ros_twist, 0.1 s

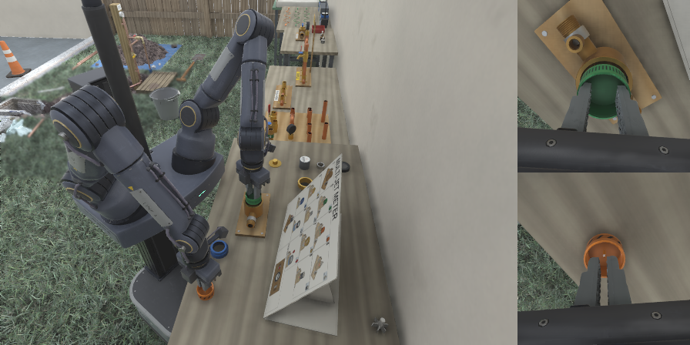R 410 -167 900, 0 0 -100, 100 1 0, 7. L 340 146 954, 0 0 -100, 99 -17 0, 26. Base. Camera 797 -409 1673, -46 60 -66, 80 61 -1

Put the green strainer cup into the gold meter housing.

right_twist: {linear: {x: 0.000, y: 0.000, z: 0.000}, angular: {x: 0.00, y: 0.00, z: 0.00}}
right_gripper: {position: 0.008}
left_twist: {linear: {x: 0.003, y: -0.004, z: -0.036}, angular: {x: 0.00, y: 0.00, z: 0.00}}
left_gripper: {position: 0.030}
cmd_vel: {linear: {x: 0.000, y: 0.000}, angular: {z: 0.00}}
